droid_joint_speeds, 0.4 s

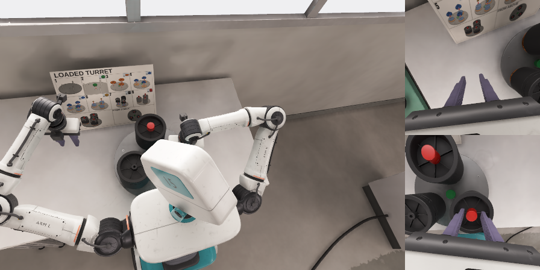R joints 123 28 -92 121 -58 86 -76, 296 -69 193, 0 0 -100, -21 -98 0, 50. L joints 123 61 -104 98 107 -102 24, 439 346 203, 0 0 -100, -21 -98 0, 41. Torso joints 330. Base. Camera -26 146 1196, 35 -30 -89, -28 -94 20

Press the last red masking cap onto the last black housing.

[0.05, 0.44, -0.02, -0.12, 0.02, 0.30, -0.41, 0.56, 0.00, 0.00, 0.00, -0.01, 0.00, -0.01, 0.00, 0.68, -0.003, 0.000, 0.000, 0.000]
